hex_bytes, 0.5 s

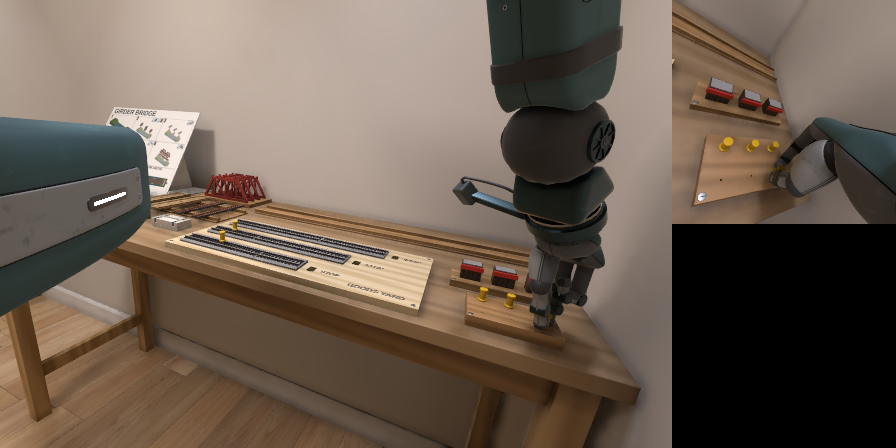R 280 194 336, 0 100 0, 90 0 44, 0, tips 15 37 124, 16 55 125, 7 44 68. Base. Camera 226, 2 27 96, 100 -8 0

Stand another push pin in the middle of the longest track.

80E7FF6E7800800800FFF8008008008008008008008017E3800800800
